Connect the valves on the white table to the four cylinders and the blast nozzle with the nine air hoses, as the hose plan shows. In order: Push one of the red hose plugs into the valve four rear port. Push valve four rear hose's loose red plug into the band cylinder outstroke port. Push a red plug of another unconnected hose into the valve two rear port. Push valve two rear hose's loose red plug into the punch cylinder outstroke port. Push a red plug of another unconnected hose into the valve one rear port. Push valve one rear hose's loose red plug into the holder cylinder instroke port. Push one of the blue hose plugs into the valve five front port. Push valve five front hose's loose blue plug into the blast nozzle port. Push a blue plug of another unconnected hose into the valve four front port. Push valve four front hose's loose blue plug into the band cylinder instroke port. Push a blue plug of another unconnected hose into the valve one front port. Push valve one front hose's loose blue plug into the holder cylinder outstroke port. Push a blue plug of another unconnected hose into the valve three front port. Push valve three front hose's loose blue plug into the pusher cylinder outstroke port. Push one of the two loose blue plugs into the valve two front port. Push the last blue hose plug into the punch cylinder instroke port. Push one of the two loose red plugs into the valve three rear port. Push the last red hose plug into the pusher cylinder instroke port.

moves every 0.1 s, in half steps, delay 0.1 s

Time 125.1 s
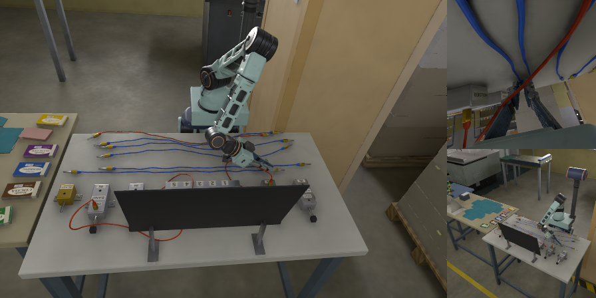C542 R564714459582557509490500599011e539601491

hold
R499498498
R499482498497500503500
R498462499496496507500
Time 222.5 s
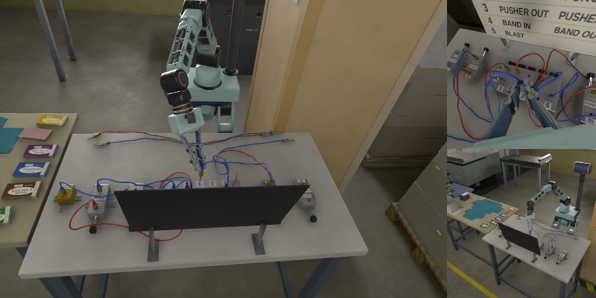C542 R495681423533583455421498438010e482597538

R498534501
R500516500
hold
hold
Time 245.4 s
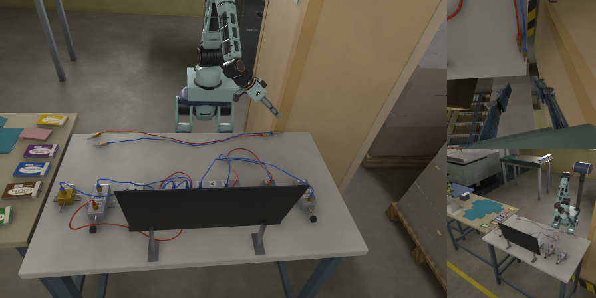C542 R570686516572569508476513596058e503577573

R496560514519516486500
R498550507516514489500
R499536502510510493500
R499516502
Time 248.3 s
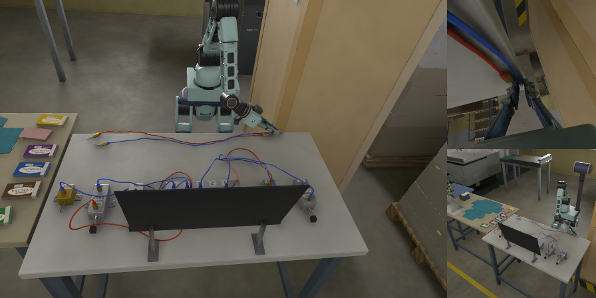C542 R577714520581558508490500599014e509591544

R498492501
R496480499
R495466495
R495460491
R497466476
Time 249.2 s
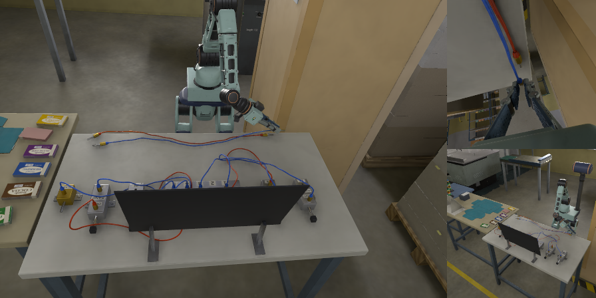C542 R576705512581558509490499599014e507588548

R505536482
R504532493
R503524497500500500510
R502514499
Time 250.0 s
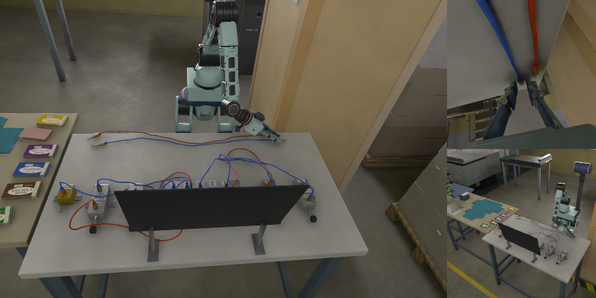C542 R578714507581558509489499599024e509595540

R498476501498500501534
R492466500
R485462498
R474464495
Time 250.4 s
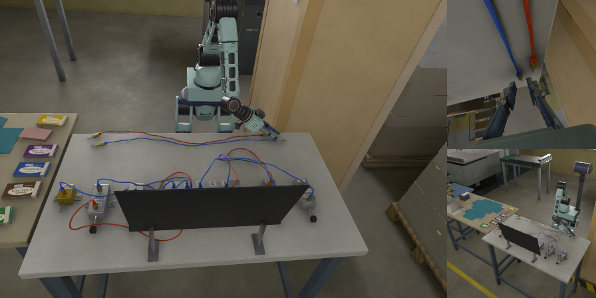C542 R577709507581558509490500599034e508592543

R467470495
R470478496
R479484500
R489492499
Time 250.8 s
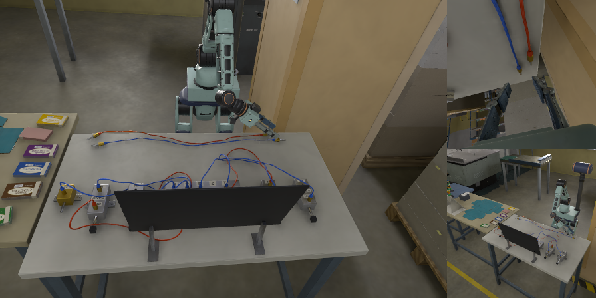C542 R571702506581558508490500599058e505588548

hold
hold
hold
R504506501502502499464
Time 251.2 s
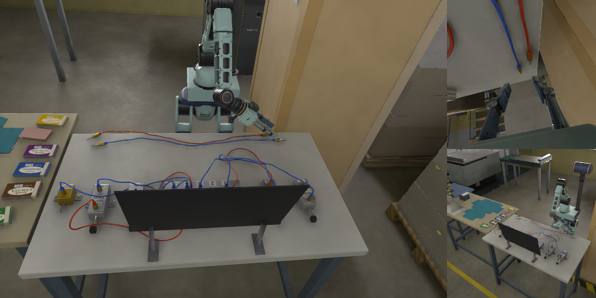C542 R570701506581558509490500599058e504588549

R507514502
R509520504500502500500
R512522505500504500500
R512524505500504500500
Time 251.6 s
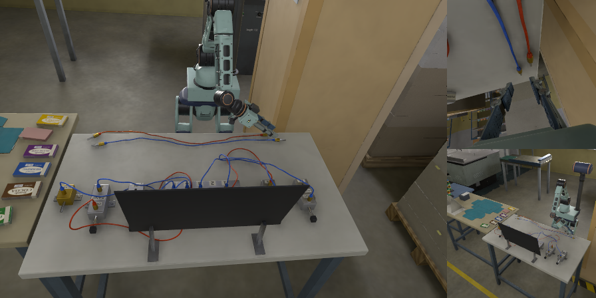C542 R571704506581558508491499600038e505589547

R509526502500504500500
R504526501
R502526501
R500520500
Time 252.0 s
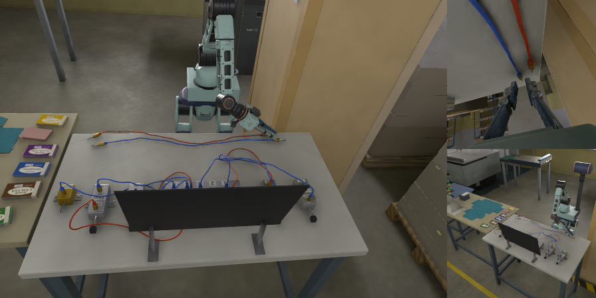C542 R573709507581558506493499600022e506592544

R500516500e509510489
R500514500
R500514500
hold
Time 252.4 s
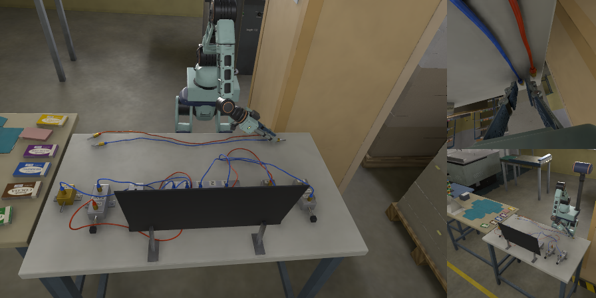C542 R573713507581558506493499600022e507594541

R500504500
hold
R500504500500500500478
hold
hold
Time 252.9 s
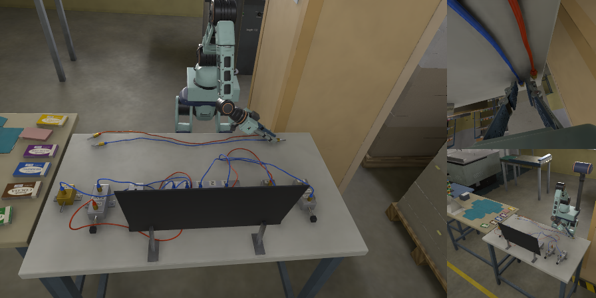C542 R573714507582557506493499600021e507594540

R499504502501500502500
hold
hold
R499494502501498504500
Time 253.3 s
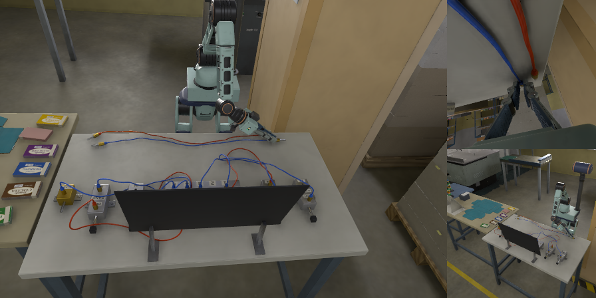C542 R573714507582557505494500600011e507594540

R498474501498498507500
R496450495494494510500
R488432487490490515500
R480422474487488520500
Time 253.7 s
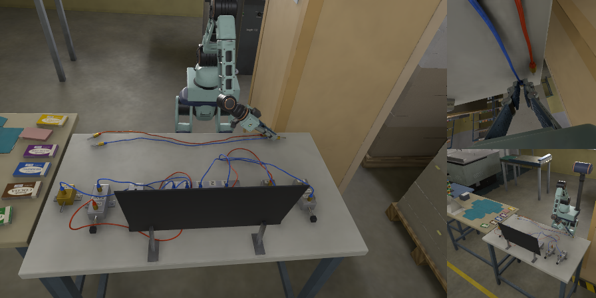C542 R573709507579561506492501600010e507590546

R473416464484486523500
R470414459482484526500
R467416457483484528500
R467416455483482528500
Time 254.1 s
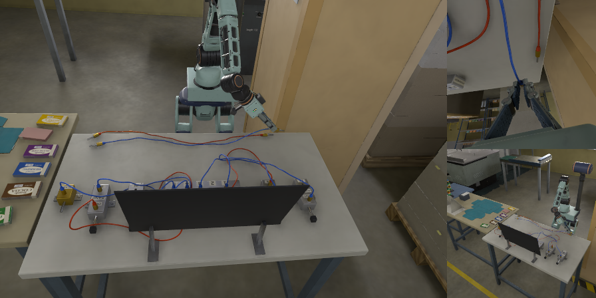C542 R567691499567574506480510598010e506582561

R467418455483482528500
R467420455481484528500
R467418457480484526500
R464426452480484526500
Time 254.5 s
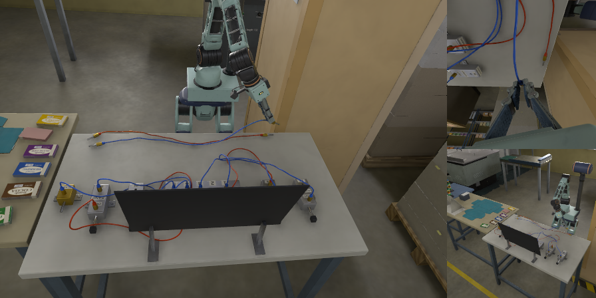C542 R559672489548587502465517592010e506579568

R457444444483484528500
R452466433483484528500
R445486424483484528500
R440496419481484528500
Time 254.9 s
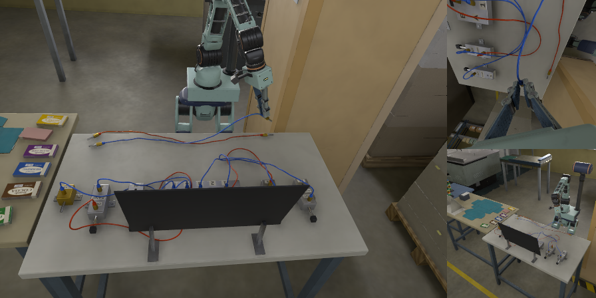C542 R550659477530595495450520584010e508580565

R439500418480484526500
R439502418480484526500
R439502418481484528500
R439502418479484529500
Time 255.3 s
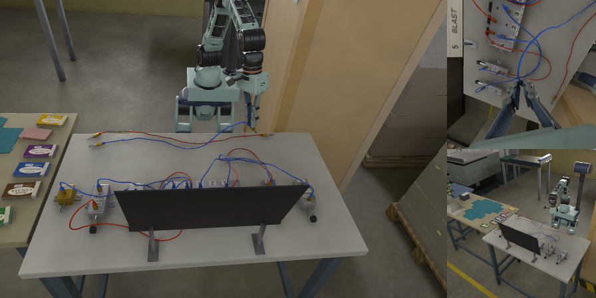C542 R536659460511598485436519575010e511585556

R439500418479484527500
R439500416479484527500
R439502416481484528500
R443514423481484528500
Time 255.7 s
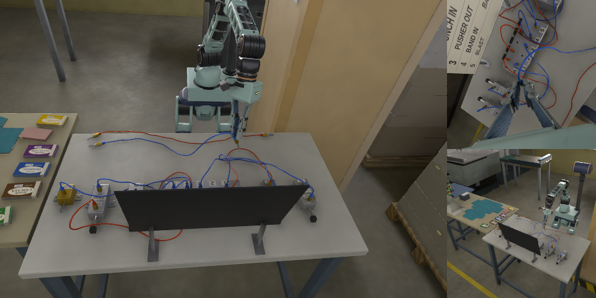C542 R523659441493595471424514563010e513589548

R450530433479482529500
R463554450480484526500
R479580469485488521500
R492594486488490516500
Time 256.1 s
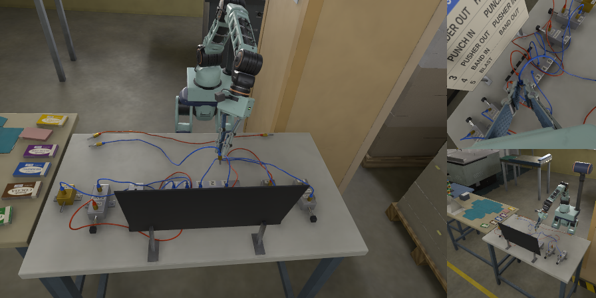C542 R511665427478588457415504552010e515593544

R497594497491494511500
R501576502493496506500
R501558502497496505500
R499536502
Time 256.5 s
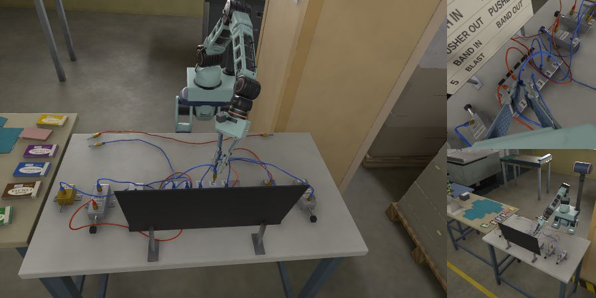C542 R510684425473582450412500547010e520596542

hold
R501504502500500500500
hold
hold
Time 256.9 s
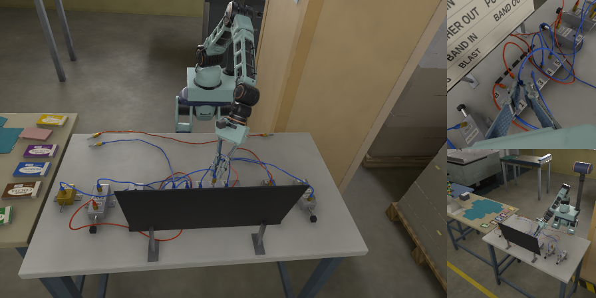C542 R510688425472581449411499546010e522597541

R500504500499500498500
R499508498
R499510498497500497500
R499510498
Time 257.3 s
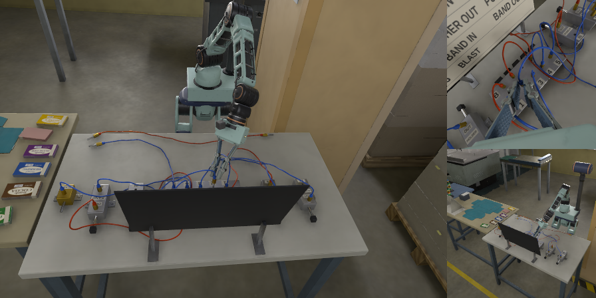C542 R510690425473581449411499546010e522597541

R500510500
R500512500
R500512500
R500512500
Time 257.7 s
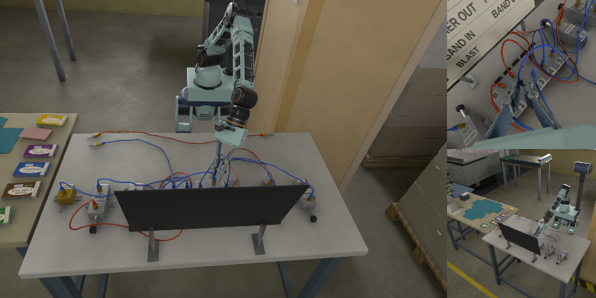C542 R510692425474581448411501546010e522598541

R500516500
R500520500
R500522500
R500528500
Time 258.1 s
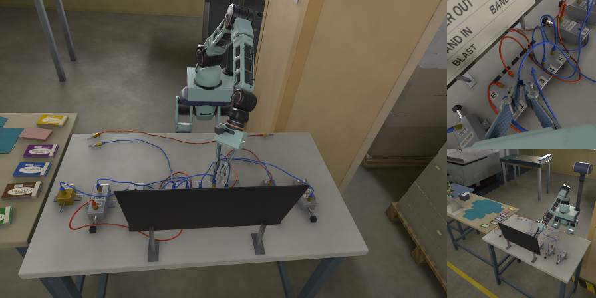C542 R510695425474581448411501546010e523599540

R500532500
R500532500
R501540502
R501548502
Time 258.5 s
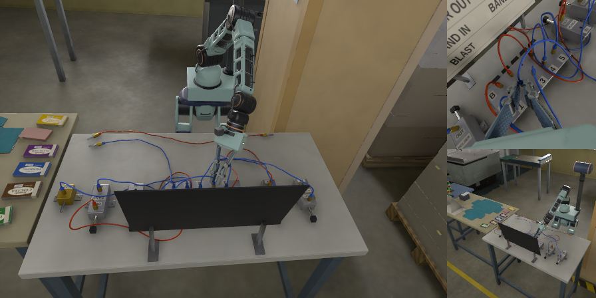C542 R510697424473580446411502546010e524600539

R501554502
R501552502
R501550502
R501554502
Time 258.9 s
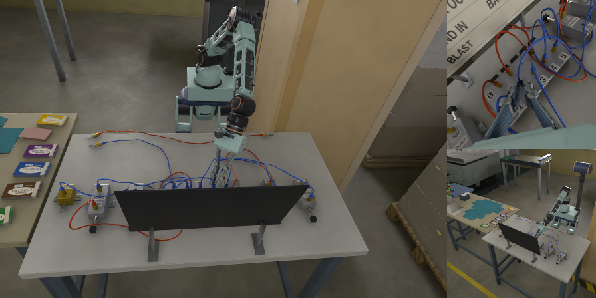C542 R510700425473579445411502546010e526601538

R501556502
R501554502
R501536502
R501518502
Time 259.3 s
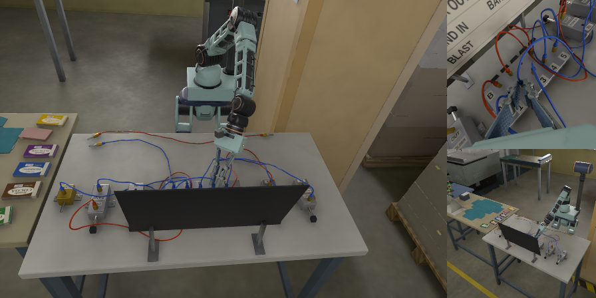C542 R510700425473578444411502546010e527602539

R501506502510500497500
R501498502
R501496502
hold
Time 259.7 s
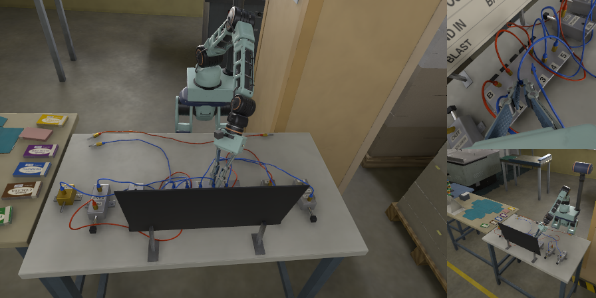C542 R510700424474581447411501546010e524601539

R501496502
hold
R500498500
hold
hold
hold
R500500500
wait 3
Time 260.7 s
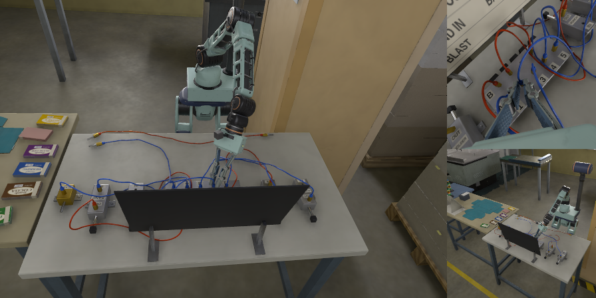C542 R510700424474581448411501546010e524601538

R500500500500500500513
hold
hold
hold
hold
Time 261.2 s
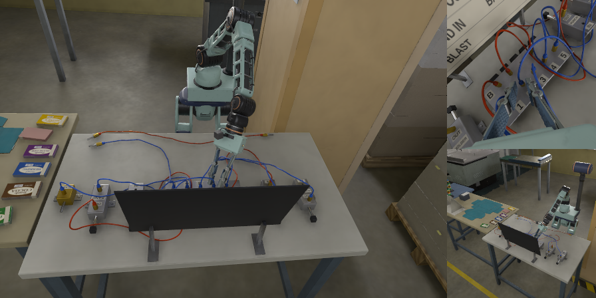C542 R510699424474581448411501546024e524601538

R501488504
R502468508
R506444513
R508428514
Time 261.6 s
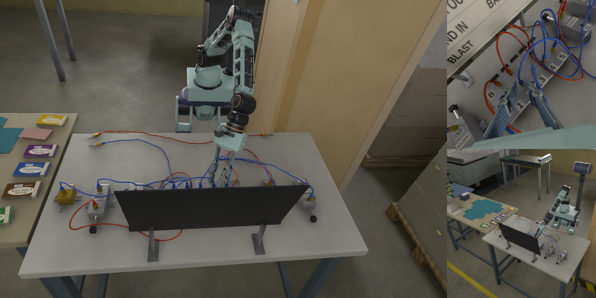C542 R510696425474581448411501546024e523599540

R508416514
R508406512
R506400513
R503400512503496503516
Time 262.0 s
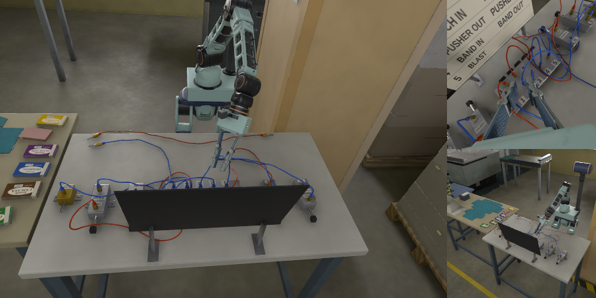C542 R512679428474581448411501546024e520592547

R493414512509490508500
R479438514514482513500
R464462519518478518500
R451482524520476519500
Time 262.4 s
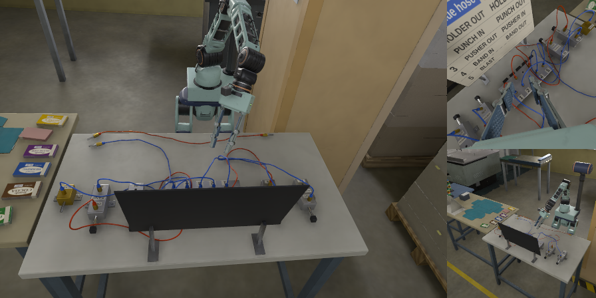C542 R510660431473583451408494539040e516588552

R440494530519476517500
R433500534519476517500
R433500534519476517500
R433502534520474519500
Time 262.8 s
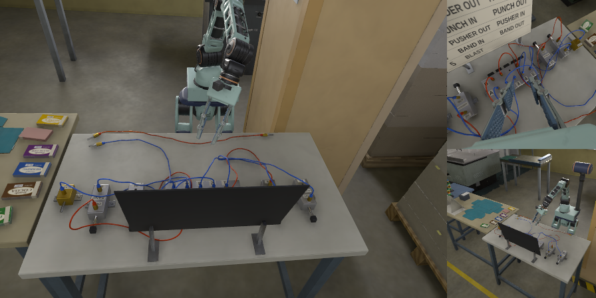C542 R500658437471585457405479522040e510586554

R433500534520476519500
R431500536520476519500
R433500534519476517500
R433500534519476517500
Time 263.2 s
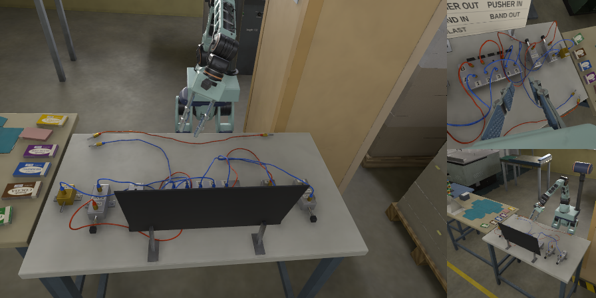C542 R485658444466587464407464500040e505583557

R433500534520476519500
R431500534520476519500
R431500534520476519500
R433500534519476517500
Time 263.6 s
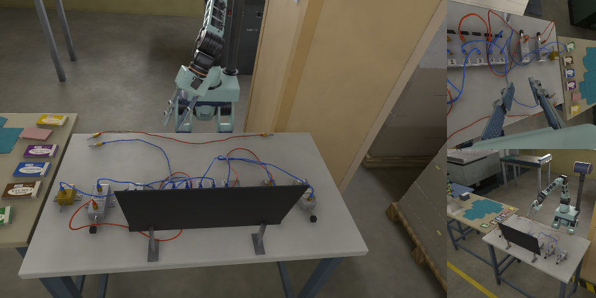C542 R468658453460587471416452474040e501582560

R433498534520476519500
R431498534520476519500
R433500534519476517500
R431500534519476517500
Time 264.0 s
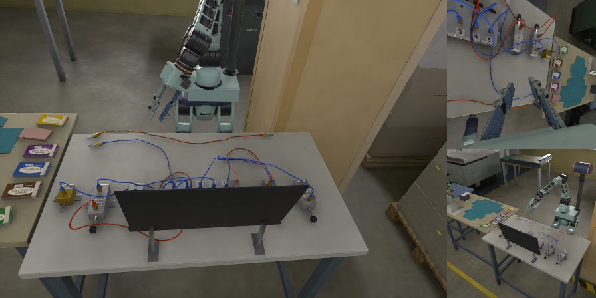C542 R453658461453585476430448452040e498580563

R431500534518476520500
R433500534518476520500
R433498534520476519500
R431498534520476519500
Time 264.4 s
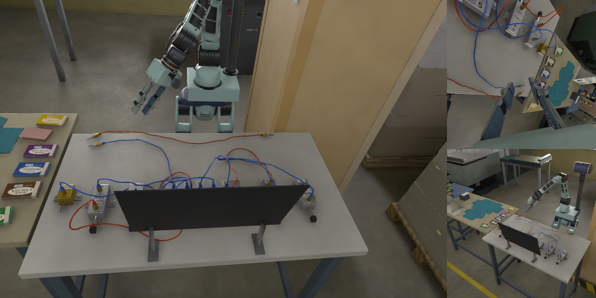C542 R439658468446581478448448432040e496579567

R431500534520476519500
R435502533519476517518
R440512530519476517500
R447526526518476520500
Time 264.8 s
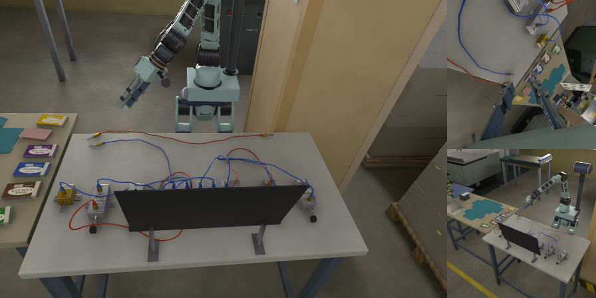C542 R424658476439577480469454417041e493578570

R458542520518476520500
R465554516519476517500
R469564515519476517500
R471566515518478520500
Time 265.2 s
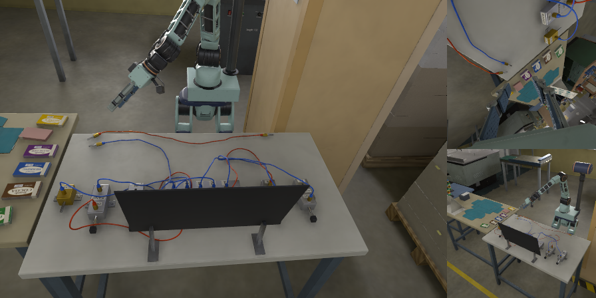C542 R414666481433571479492464407058e492578568

R471568515518476520500
R472568512519476517500
R472566512519476517500
R474566512520476519500
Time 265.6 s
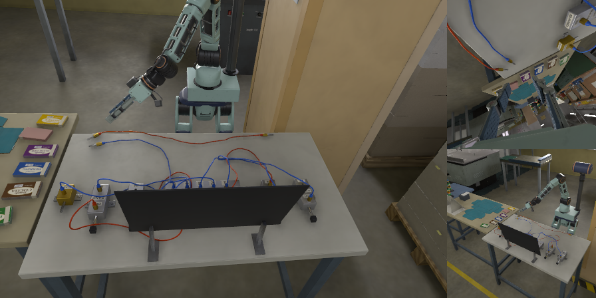C542 R408679483428565476510476403058e492581561

R480564510518476518500
R487558506517478516500
R493548504514482513500
R498536501509486510500
